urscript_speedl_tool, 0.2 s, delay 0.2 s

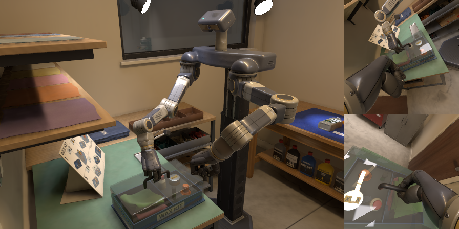R -87 640 900, 1 99 13, 32 12 -94, 0, tips 15 42 123, 23 50 125, 6 50 124, -10 44 56, -22 42 51. L 101 509 709, 0 100 0, 73 1 -68, 0, tips 21 -44 80, 18 -47 124, 6 -44 75, -10 -40 66, -22 -39 59. Base. Camera 1576, -1 35 94, 100 3 0

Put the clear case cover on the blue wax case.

speedl(in_tool([0.001, 0.007, 0.000, 0.00, 0.00, 0.00]), a=5) # right
rq_move(255) # right
set_thumb([0.000, 0.000, 0.000]) # right
set_index([0.000, 0.000, 0.000]) # right
set_middle([0.000, 0.000, 0.000]) # right
set_ring([0.000, 0.000, 0.000]) # right
set_little([0.000, 0.000, 0.000]) # right
speedl(in_tool([0.000, 0.000, 0.000, 0.00, 0.00, 0.00]), a=5) # left
rq_move(255) # left
set_thumb([0.000, 0.000, 0.000]) # left
set_index([0.000, 0.000, 0.000]) # left
set_middle([0.000, 0.000, 0.000]) # left
set_ring([0.000, 0.000, 0.000]) # left
set_little([0.000, 0.000, 0.000]) # left
set_base([0.000, 0.000, 0.00])
